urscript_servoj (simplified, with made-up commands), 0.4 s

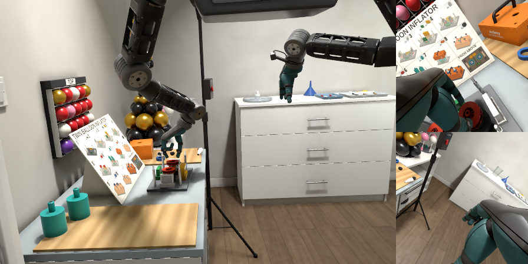R joints 5 43 -47 134 0 -82 61, 370 -139 324, 0 0 -100, 100 -1 0, 96, tips 15 -12 123, 21 106 124, 4 106 125, -13 107 122. L joints 21 29 -56 72 9 -91 134, 433 324 97, -1 1 -100, 3 -100 -1, 19, tips 15 -23 125, 15 -69 126, 6 -43 74, -10 -40 66. Torso joints 576. Base. Camera -834 117 476, 97 7 -22, 6 -100 -6
right: servoj([0.0863, 0.7465, -0.8281, 2.3344, -0.0035, -1.4398, 1.0588])
right: rq_move(0)
right: set_thumb([0.015, -0.012, 0.123])
right: set_index([0.021, 0.106, 0.124])
right: set_middle([0.004, 0.106, 0.125])
right: set_ring([-0.013, 0.107, 0.122])
left: servoj([0.3654, 0.5119, -0.9745, 1.2599, 0.1540, -1.5829, 2.3384])
left: rq_move(206)
left: set_thumb([0.015, -0.023, 0.125])
left: set_index([0.015, -0.069, 0.126])
left: set_middle([0.006, -0.043, 0.074])
left: set_ring([-0.010, -0.040, 0.066])
set_torso([0.576])
set_base([0.000, 0.000, 0.0000])

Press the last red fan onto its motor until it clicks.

left: servoj([0.3644, 0.5003, -0.9771, 1.2349, 0.1482, -1.5665, 2.3409])
left: rq_move(214)
left: set_thumb([0.015, -0.026, 0.125])
left: set_index([0.015, -0.068, 0.126])
set_base([0.000, 0.000, 0.0001])
